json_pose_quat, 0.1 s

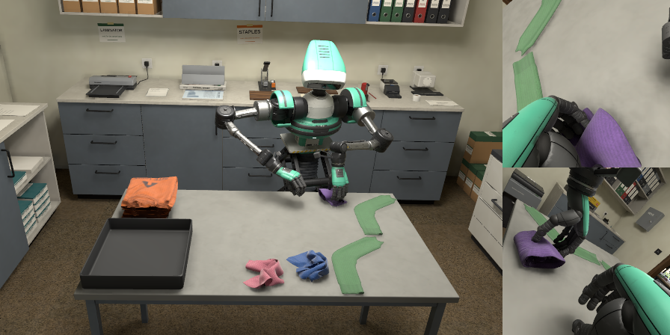R 487 -243 55, 26 28 -93, 62 69 38, 21, tips 15 29 124, 21 65 125, 4 65 125, -13 65 122, -28 68 110. L 495 -77 39, -34 2 -94, -94 8 34, 50, tips 15 -14 124, 21 -80 125, 4 -79 125, -13 -80 121, -28 -82 109. Base. Camera 2092 -903 1012, -87 23 -44, 25 97 3
{"right": {"position": [0.487, -0.243, 0.055], "rotation": [0.072, 0.353, 0.915, 0.179], "gripper": 0.021, "thumb": [0.015, 0.029, 0.124], "index": [0.021, 0.065, 0.125], "middle": [0.004, 0.065, 0.125], "ring": [-0.013, 0.065, 0.122], "little": [-0.028, 0.068, 0.110]}, "left": {"position": [0.495, -0.077, 0.039], "rotation": [0.121, 0.668, -0.723, -0.124], "gripper": 0.050, "thumb": [0.015, -0.014, 0.124], "index": [0.021, -0.080, 0.125], "middle": [0.004, -0.079, 0.125], "ring": [-0.013, -0.080, 0.121], "little": [-0.028, -0.082, 0.109]}, "base": [0.000, 0.000, 0.000]}

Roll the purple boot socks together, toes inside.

{"right": {"thumb": [0.015, 0.030, 0.124], "index": [0.021, 0.065, 0.126], "middle": [0.004, 0.065, 0.126], "little": [-0.028, 0.067, 0.109]}, "left": {"position": [0.498, -0.077, 0.039], "rotation": [0.108, 0.671, -0.726, -0.107], "gripper": 0.058, "thumb": [0.015, -0.009, 0.124], "index": [0.021, -0.085, 0.125], "middle": [0.004, -0.084, 0.125], "ring": [-0.013, -0.085, 0.121], "little": [-0.027, -0.085, 0.109]}}
